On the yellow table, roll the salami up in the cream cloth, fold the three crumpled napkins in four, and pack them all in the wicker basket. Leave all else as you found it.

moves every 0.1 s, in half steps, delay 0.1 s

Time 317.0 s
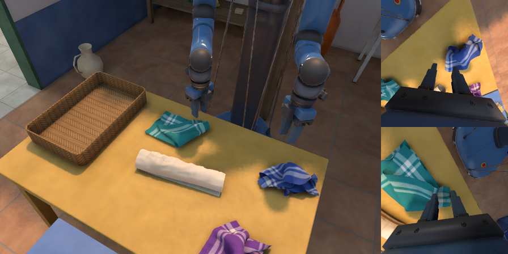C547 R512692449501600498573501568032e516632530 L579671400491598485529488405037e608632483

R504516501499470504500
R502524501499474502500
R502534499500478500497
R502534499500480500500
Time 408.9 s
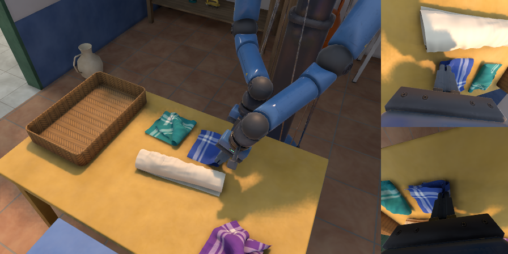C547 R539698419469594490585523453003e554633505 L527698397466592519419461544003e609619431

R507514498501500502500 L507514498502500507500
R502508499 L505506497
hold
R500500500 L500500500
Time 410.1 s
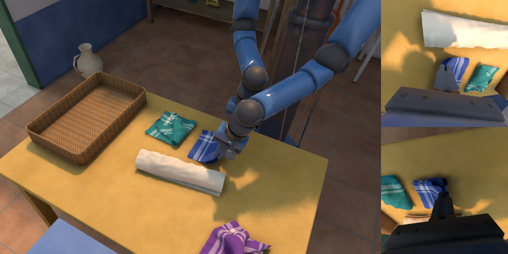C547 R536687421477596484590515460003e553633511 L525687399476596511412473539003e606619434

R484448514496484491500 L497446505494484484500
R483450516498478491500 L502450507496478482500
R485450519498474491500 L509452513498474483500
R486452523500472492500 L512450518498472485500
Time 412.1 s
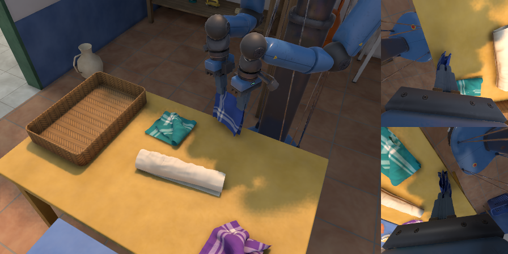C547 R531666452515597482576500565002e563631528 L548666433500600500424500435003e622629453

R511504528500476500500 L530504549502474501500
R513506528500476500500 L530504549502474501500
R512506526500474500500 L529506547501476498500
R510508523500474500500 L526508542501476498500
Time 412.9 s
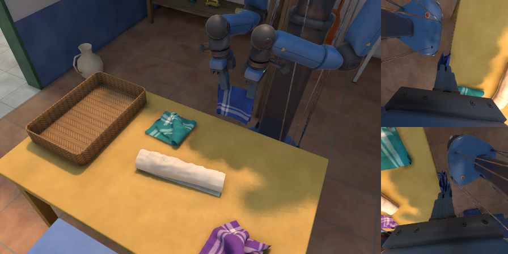C547 R536671462521597489548500588002e568629533 L558671450500600500452500413003e634632458

R502538507 L504538507
R503544505 L502544507
R503542505 L503542505
R501534502 L501534502
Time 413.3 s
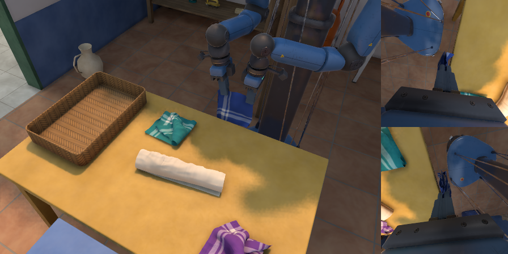C547 R536680463521597489548500588002e569629535 L559680451500600500452500412003e637633459

R499518502 L500518500
R500504500
hold
hold
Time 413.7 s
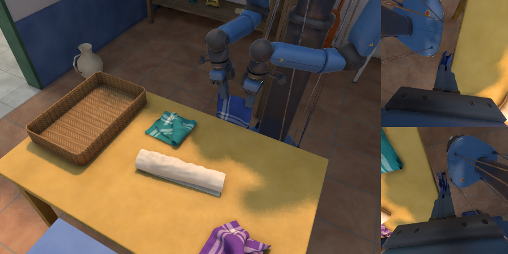C547 R536682463521597489548500588002e570628536 L558682451500600500452500412003e637633459

hold
hold
hold
hold
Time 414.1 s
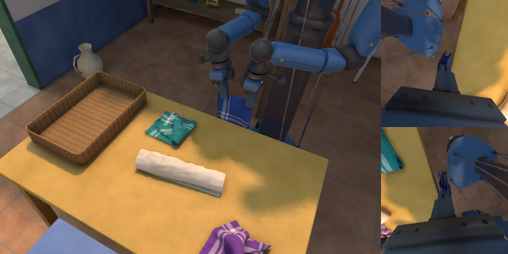C547 R536682463521597489548500588002e570628536 L558682451500600500452500412003e637633459

hold
hold
hold
hold
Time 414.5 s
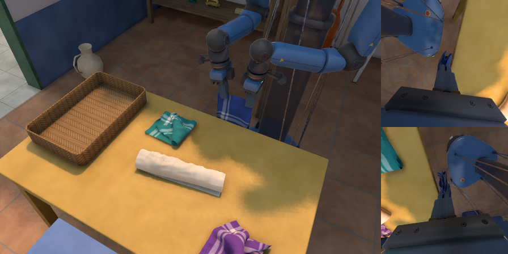C547 R536682463521597489548500588002e569628536 L558682451500600500452500412003e637633459

hold
hold
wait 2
R490502489 L492502490
R481506476 L483506477
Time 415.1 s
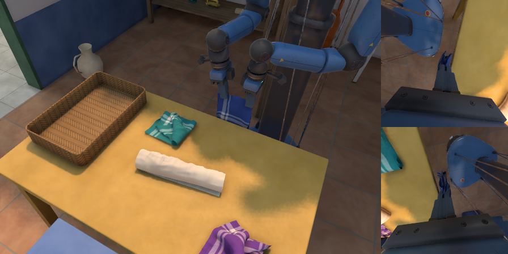C547 R536682463521597489548500588002e569629534 L558682451500600500452500412003e637632459

R475508469 L475508469502498501500
R470508463 L470510463
R468508458 L470510459
R468510458 L470510457
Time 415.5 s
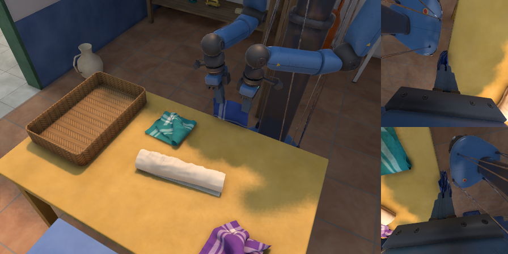C547 R530684456521597489548500588002e563631526 L553684444500600501452501412003e630631456

R470510459 L470510459
R471510459501500498500 L473512460500500500500
R473512460502500499500 L473512460502500499500
R474514458502500499500 L474514458
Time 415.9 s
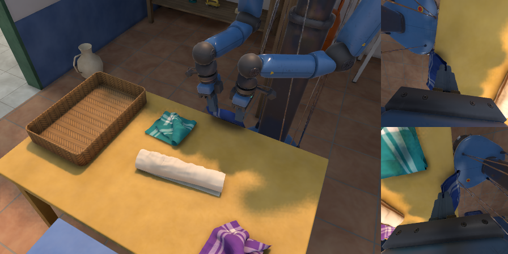C547 R524687446522597489548499588002e556633516 L546687434501600502452502412003e622629453

R474514458504500499500 L474514458503500497500
R474514458505500497500 L474514458505500497500
R476516458505500497500 L475514460504498499500
R479516461 L477516463504500499500
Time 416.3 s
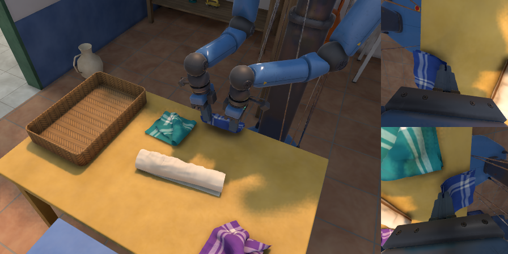C547 R518690437524597493548495588002e549633505 L540690425503600505452506412003e613626448

R481516464505500497500 L481518464505500497500
R482518466507500496500 L483518464505500497500
R482518466507500498500 L482518466505500497500
R482520468507500498500 L480520468507500496500
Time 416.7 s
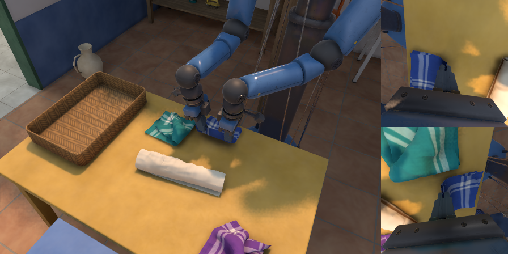C547 R514694429526596497548490587002e542631495 L536694417505599509452510413003e604620441

R483520471507500496500 L482520468507500496500
R484518473505500495500 L485518471507500498500
R488516476505500497500 L487516478507500498500
R490512483507500498500 L491512485507498496500
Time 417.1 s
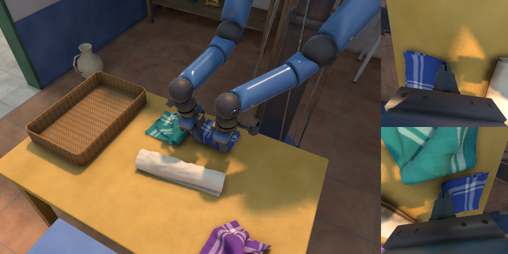C547 R510699422529596502547484587002e536628486 L532699410508599515453517413003e593610433

L498504491
R499500498
hold
L501500502
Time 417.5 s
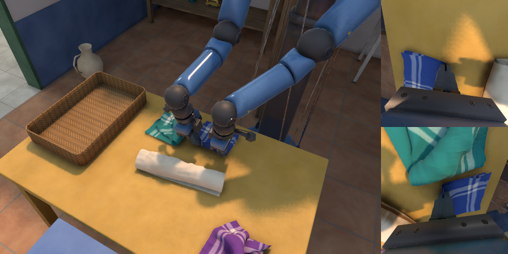C547 R509700420530595505547481586002e534626483 L531700408509598517454520414003e590606431

hold
hold
R500500500500500500516 L500500500500502500516
hold
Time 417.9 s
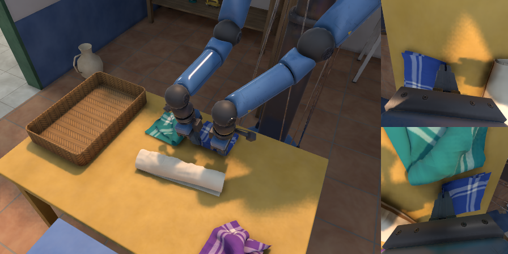C547 R509700421530595504547481586002e534626483 L531700409509598517454519414003e590606431

L500498500500500500500
hold
hold
hold
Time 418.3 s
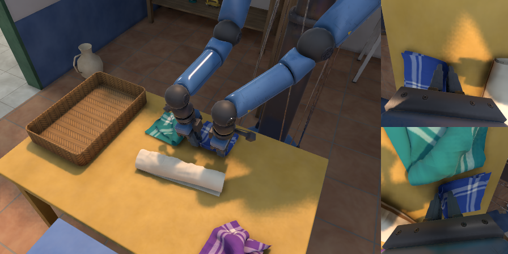C547 R509700421530595504547481586018e534626483 L531700409509598517453519414019e590606431

hold
R499498498 L501498498
R497494495 L499496498
R496488493 L496490493
R495482488 L493482488
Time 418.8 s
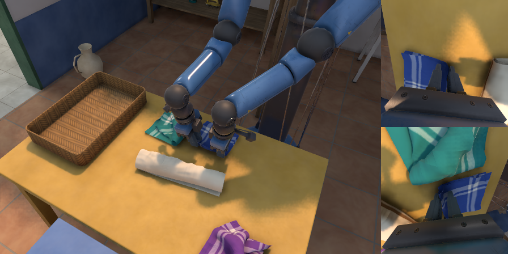C547 R508699420530595504547481586018e534626482 L531700408509598517453519414019e589605430

R491474485 L491474485
R490466483 L490466483
R492456483 L490456483
R493452486 L493452488
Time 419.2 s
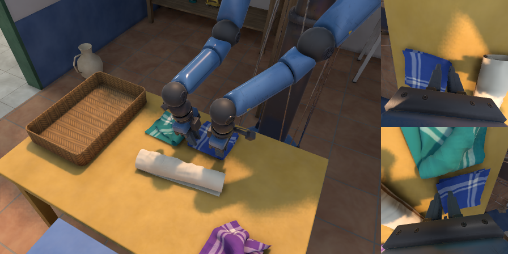C547 R507693417530595504547481586018e532625480 L529693404509598517453519414019e589605429

R496468493 L498468493
hold
hold
hold
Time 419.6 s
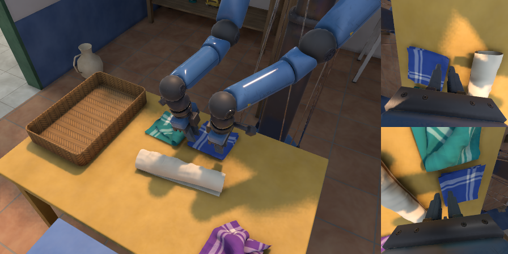C547 R506687415530595504547481586018e532624479 L529688403509598517453519414019e590606429

R501490504493508496503 L503490495497486503500
R504478507486514492500 L507480487494470507503
R507470512484518492500 L513474483494466507500
R506466516484518492500 L515468481492466506505
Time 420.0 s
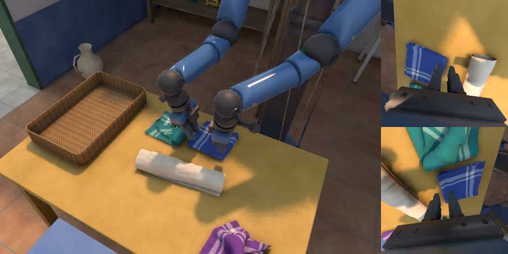C547 R506683416534594493554486583021e534627485 L530684400503599515468515406019e597612431

R506462518484518492500 L518464480492466508500
R505460520484518492504 L519462476494466509504
R505458520486518492500 L519460474494466507500
R505456520486518492500 L522460473494466507500
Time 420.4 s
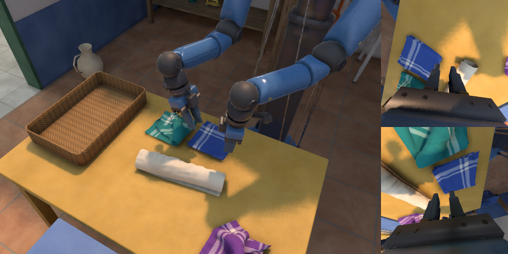C547 R507674421537590477565493576025e538630494 L534676395493599509494508401025e605618433

R507456520484518492500 L522458471494466507500
R507458520484516492503 L521458468492466506503
R508458519484516492500 L519460468492466506500
R510460517484518492500 L519460468494466507500
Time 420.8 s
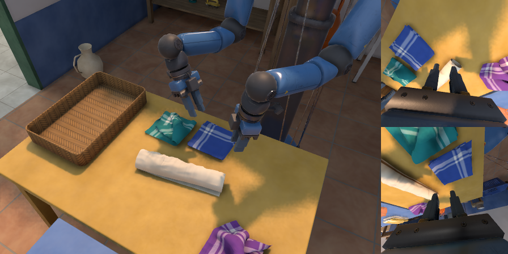C547 R509665425538584461574498567028e543632502 L539666388487599501520503402028e611621434

R512462516484518492500 L518460463494468507500
R515464512484518492504 L518460457492468508503
R517462513484518492500 L515460450492466508500
R521460514484516492503 L515458444492466506500
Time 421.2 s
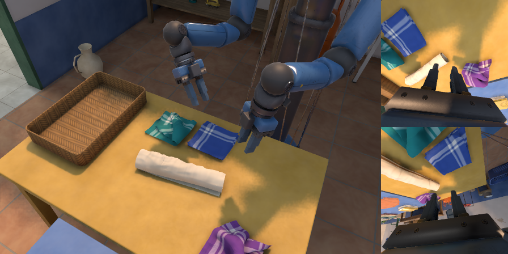C547 R512656428537575445583500556032e550633509 L542657379482598491544500410031e613622432

R524460512484516492500 L512454437492466506500
R524462511484518492500 L513454435494466507504
R522464510484518492500 L511456435494466509500
R524464511484518492504 L511460437492466508500
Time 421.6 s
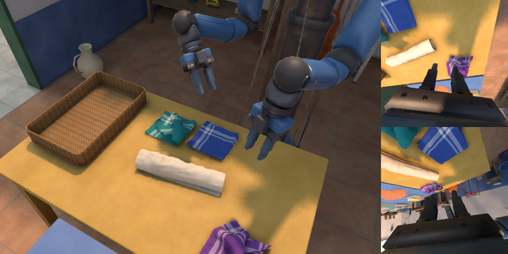C547 R517648431533565432590501544035e559633517 L545648365480596481566499425035e612619427

R523466508484518492500 L510462440492466506500
R519470507484518492503 L509466449492466506503
R515476506484516492500 L507472456492466508500
R509486504487512494500 L507478467494470507500
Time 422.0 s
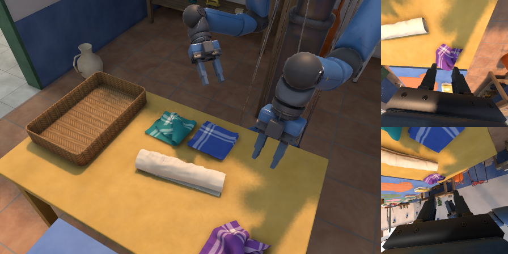C547 R521641433526554420595500531042e569631523 L547640353481594470584499445038e610616422

R502494501 L503486482497482503500
L500496494498494501500
R500500500
hold
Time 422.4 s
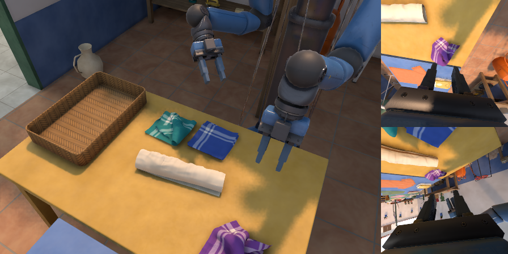C547 R522640433525552418596500529042e571631524 L548639350482593467588500452038e610616422

hold
B504496500
B511489500
B518482500
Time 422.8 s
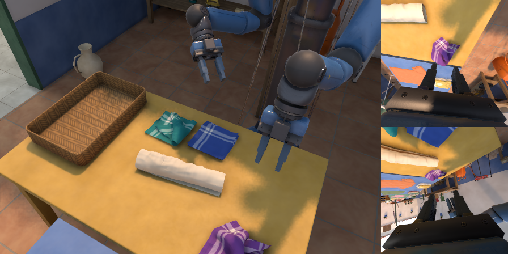C547 R520640432525552418596501529042e568630523 L546638350482593467588500452038e607616421

B524475500
B529469500
B532466500
B533466500
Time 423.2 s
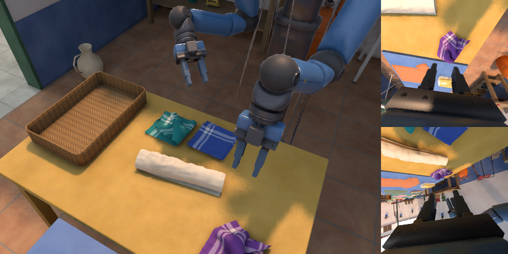C547 R502641427525552418596500529042e551631519 L528639345482593467588500452038e590616417

B532466500
B530469500
B526473500
B521478500
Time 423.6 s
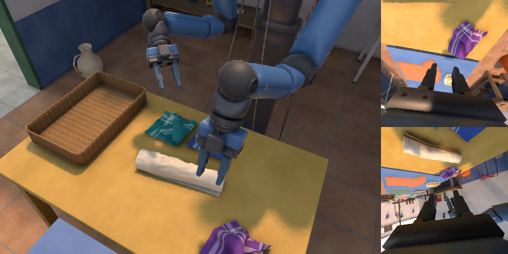C547 R483641422525552418596500529042e532631514 L508639340482593467588500452038e571616411

B515484500
B508492500
hold
hold
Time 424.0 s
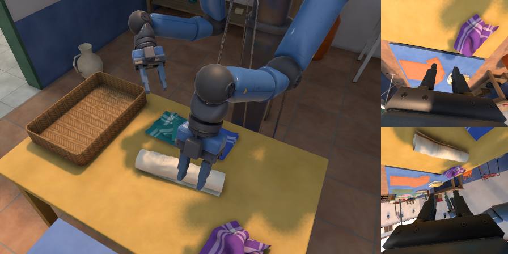C547 R476641421525552418596500529042e526631512 L502639338483593467588500452038e565616410

L514506502501514496500 B500500500
L516518502502530492497
L514526502503536490500
L518530501503536488500
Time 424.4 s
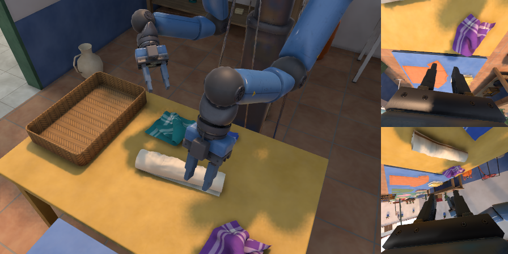C547 R477640421525552418596500529042e527630512 L506642339481594471578496437038e567617410

L527532501505534489500
L532532502504534491497
L537532501503536490500
L537536501503534490500
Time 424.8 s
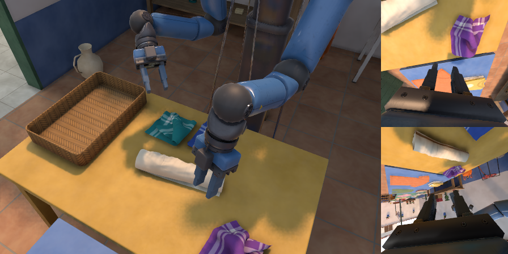C547 R477640421525552418596500529042e526631512 L512649339482596479557493418034e571618409

L535540501503534490500
L533542500503536488500
L535540501503534488497
L535542501503534490500
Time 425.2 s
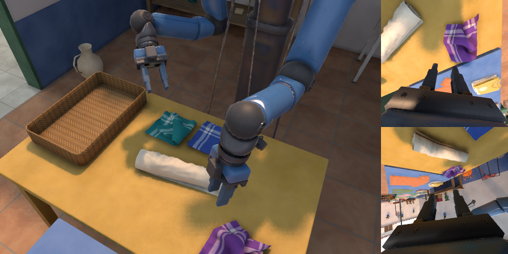C547 R477641421525552418596500529042e526631512 L520659339486598486533491406031e575620410

L537544501503534490500
L535544501503534490500
L531542502503534490500
L529544501503536490500
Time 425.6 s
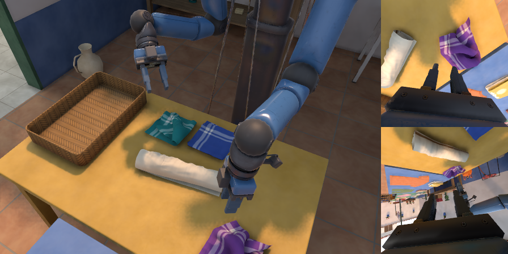C547 R477640421525552418596500529042e526631512 L528668340490599492506492400031e578621410

L525544500503536490497
L522542502503534488500
L518540503503532490500
L514542502502530492500
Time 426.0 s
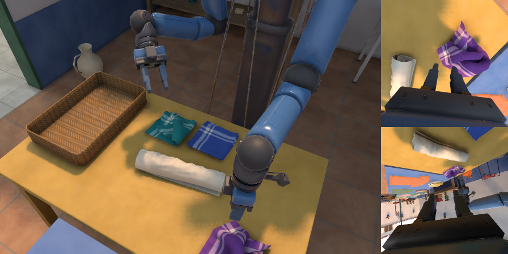C547 R477640421525552418596500529042e526631512 L532678340496600496479495402031e578621409

L512544501502522494500
L508546502503512497500
L504548501502508499500
L504546501502508499500
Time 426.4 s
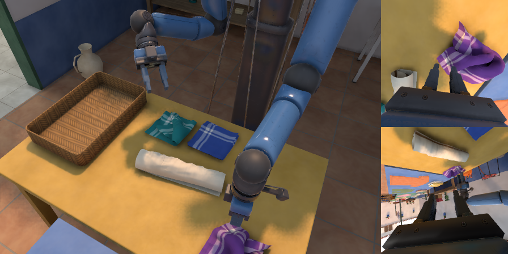C547 R477640421525552418596500529042e526631512 L534689340498600499467498406028e578620408

L503540503502508499500
L503530503501508498500
L502514501
L500504500
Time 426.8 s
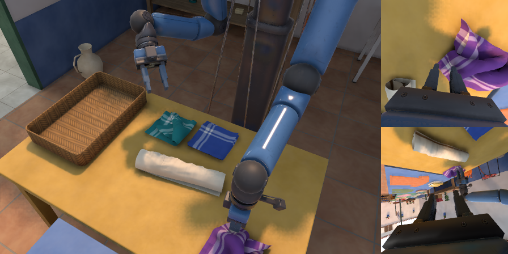C547 R477640421525552418596500529042e526631512 L535696340500600500462500408028e577619407

hold
hold
L498506499502500501500
L498514499
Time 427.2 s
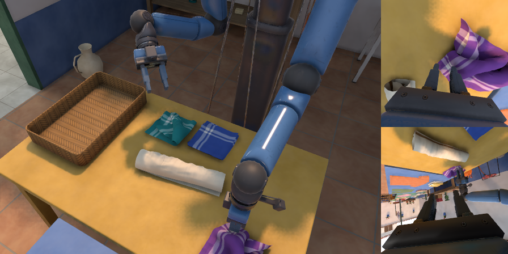C547 R477640421525552418596500529042e526631512 L535696340500600500462500408028e576619406

L496518499
L496520499
L496518499
L496514499
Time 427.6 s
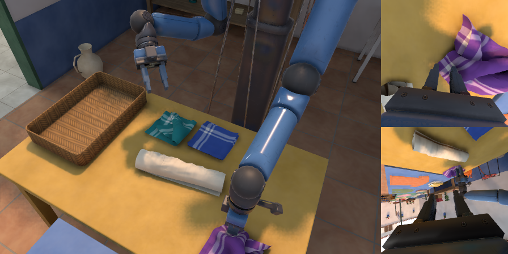C547 R477640421525552418596500529042e526631512 L534701340500600500462500408028e575617404

L498508499
L500502500
hold
hold
L500502500
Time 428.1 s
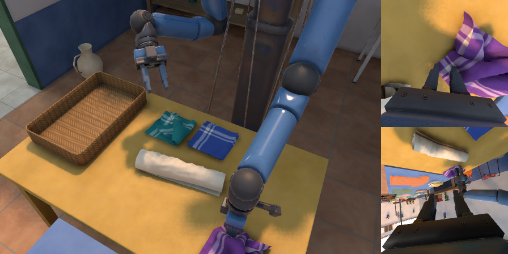C547 R477640421525552418596500529042e526631512 L534702340500600500462500408028e575616403

L500504500
L500506500
L500506500
L500506500
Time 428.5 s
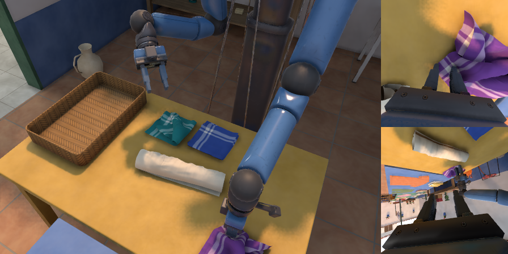C547 R477640421525552418596500529042e526631512 L534703340500600500462500408028e574616403

L500506500
L499508502500500500492
hold
hold
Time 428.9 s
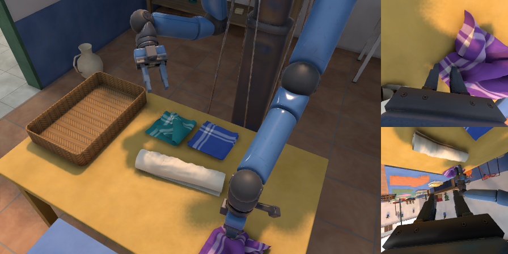C547 R477640421525552418596500529042e526630512 L534703340500600500462500408028e574615402

hold
hold
L501506502
L501506502500500500494
hold
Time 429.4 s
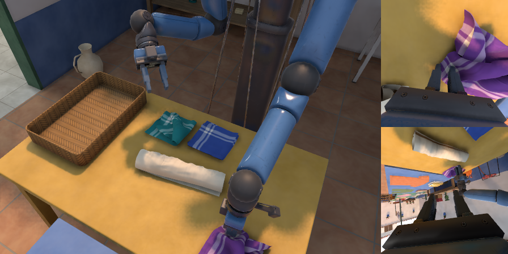C547 R477640421525552418596500529042e526631512 L534703340500600500462500408015e574616402

L502508501
hold
L502508501500500500493
L502506501500500500493
L501508502500500500495
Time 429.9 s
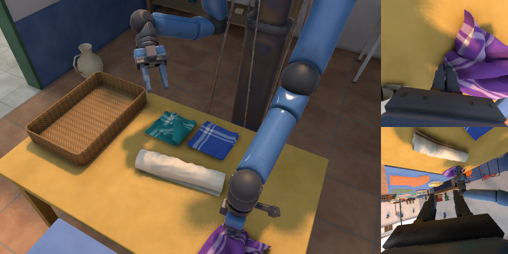C547 R477640421525552418596500529042e526631512 L534703340500600500462500408006e574615402

hold
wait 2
L501506502
hold
L501508502502500501500
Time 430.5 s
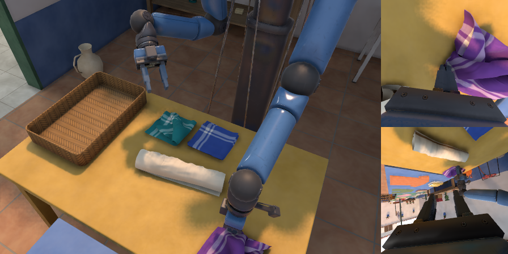C547 R477640421525552418596500529042e526631512 L534703340500600500462500408002e574616403

hold
hold
hold
L501486498498502501500
L499468498493502504500
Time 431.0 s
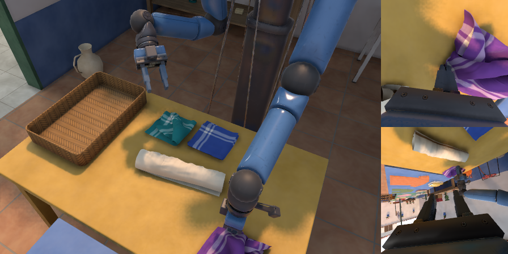C547 R477640421525552418596500529042e526631512 L534703340500600500462500408002e575617404

L499452496490500506500
L501440496491500504500
L501430496491502504500
L499428496493502504500
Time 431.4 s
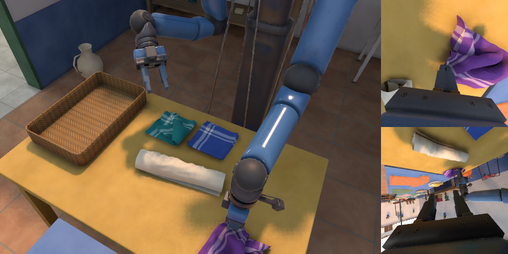C547 R477640421525552418596500529042e526631512 L534691339496600493461492408002e579622410

L499430496490502506500
L499428496488502507500
L499426498485502509500
L497422497481502509500
